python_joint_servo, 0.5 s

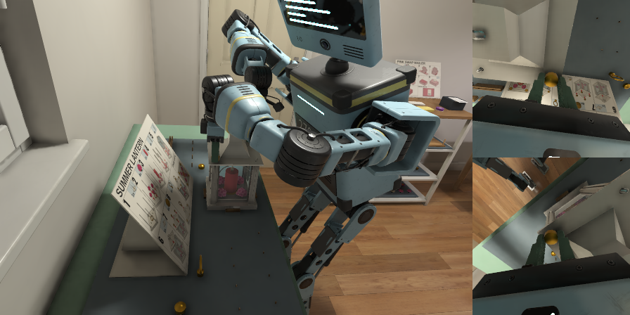R joints 147 20 -110 124 -62 67 125, 322 -49 1074, 0 0 -100, 54 84 0, 24. L joints 113 20 -81 94 95 -100 -122, 474 54 1074, -1 0 -100, 28 96 0, 25. Torso joints 462. Base. Camera 668 771 1514, -30 -81 -51, -95 30 8
right.servo_j([2.568, 0.348, -1.924, 2.169, -1.088, 1.170, 2.184])
right.gripper.move(0.024)
left.servo_j([1.978, 0.349, -1.412, 1.637, 1.653, -1.747, -2.128])
left.gripper.move(0.025)
torso.move(0.462)
base.move(0.000, 0.000, 0.000)

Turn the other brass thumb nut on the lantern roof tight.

right.servo_j([2.571, 0.348, -1.923, 2.168, -1.085, 1.172, 2.187])
right.gripper.move(0.015)
left.servo_j([1.997, 0.354, -1.436, 1.642, 1.665, -1.724, -1.225])
left.gripper.move(0.040)
